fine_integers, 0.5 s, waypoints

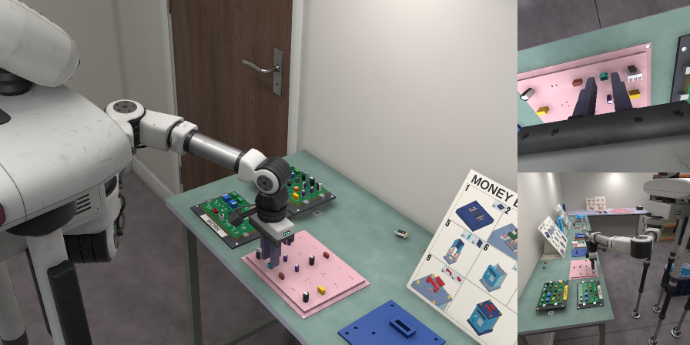R 636 -73 43, 0 0 -100, 15 99 0, 23. Base. Camera -142 -839 953, 59 61 -53, 72 -69 1
63607,-7339,4296,-2422,-31311,-39,2300,0,0,0

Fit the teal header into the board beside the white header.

63659,-7280,2772,-2437,-31314,-18,2300,-11,-7,0
